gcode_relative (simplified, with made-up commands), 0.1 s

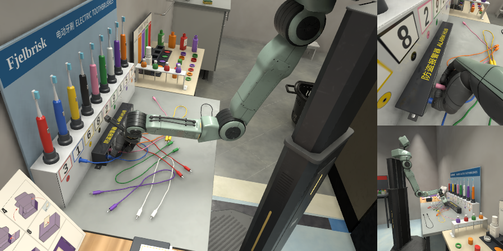R 472 413 19, 16 46 -87, 58 -76 -29, 13, tips 23 32 129, 23 77 130, 8 52 89, -13 49 79. Base. Camera -314 815 844, 55 -58 -60, -66 -75 11

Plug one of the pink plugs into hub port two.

G91 G1 X-1.2 Y-1.3 Z-1.0 A0.0 B0.0 C0.0 S9.5
M100 (thumb) -1.0 1.3 -1.0
